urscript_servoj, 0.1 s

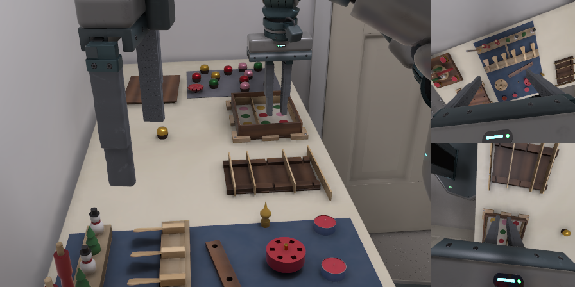R joints 132 36 -108 124 122 -80 -21, 440 -146 75, 1 -1 -100, 98 18 1, 20. L joints 151 36 -138 63 132 -108 13, 583 432 303, 0 0 -100, 0 -100 0, 128. Torso joints 391. Base. Camera 438 910 563, 11 -87 -48, -99 -12 -3
servoj([2.3079, 0.6358, -1.8827, 2.1708, 2.1293, -1.3938, -0.3641]) # right
rq_move(215) # right
servoj([2.6280, 0.6358, -2.4084, 1.0969, 2.2962, -1.8774, 0.2208]) # left
rq_move(0) # left
set_torso([0.391])
set_base([0.000, 0.000, 0.0000])

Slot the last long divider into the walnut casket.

servoj([2.3261, 0.4679, -1.8245, 2.2057, 2.1905, -1.2954, -0.1996]) # right
servoj([2.6283, 0.6356, -2.4080, 1.0957, 2.2966, -1.8782, 0.2203]) # left
set_base([0.000, 0.000, -0.0005])
